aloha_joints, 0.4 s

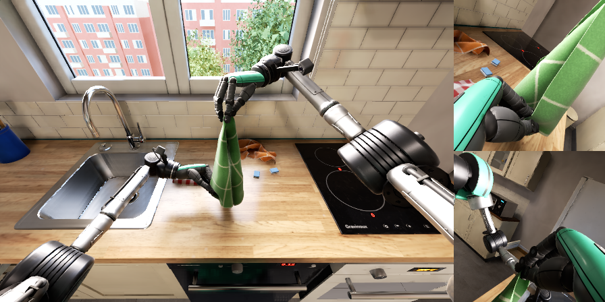R joints 78 11 -48 45 129 -107 -64, 464 1 533, -46 39 -80, -34 75 56, 0, tips 16 46 125, 28 50 125, 3 49 127, -13 47 122, -27 49 110. L joints 32 21 -27 66 104 -83 -12, 441 43 282, -67 -65 -35, -69 72 0, 0, tips 13 -41 126, 20 -51 126, 3 -51 127, -12 -47 122, -28 -49 110. Torso joints 422. Base. Head 0 39. Camera 88 0 733, 77 0 -63, 0 -100 0
[0.566, 0.361, -0.467, 1.148, 1.821, -1.457, -0.206, 0.00, 0.013, -0.041, 0.126, 0.020, -0.051, 0.126, 0.003, -0.051, 0.127, -0.012, -0.047, 0.122, -0.028, -0.049, 0.110, 1.367, 0.188, -0.842, 0.788, 2.249, -1.867, -1.115, 0.00, 0.016, 0.046, 0.125, 0.028, 0.050, 0.125, 0.003, 0.049, 0.127, -0.013, 0.047, 0.122, -0.027, 0.049, 0.110, 0.422, 0.000, 0.000, 0.000, 0.001, 0.680]

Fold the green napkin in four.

[0.509, 0.477, -0.402, 1.327, 1.788, -1.390, -0.180, 0.00, 0.018, -0.069, 0.114, 0.020, -0.034, 0.119, 0.004, -0.042, 0.122, -0.012, -0.047, 0.122, -0.027, -0.050, 0.110, 1.308, 0.272, -0.815, 0.935, 2.227, -1.740, -1.064, 0.00, 0.018, 0.070, 0.114, 0.020, 0.036, 0.120, 0.005, 0.040, 0.122, -0.013, 0.047, 0.122, -0.027, 0.049, 0.110, 0.422, 0.000, 0.000, 0.000, 0.003, 0.681]
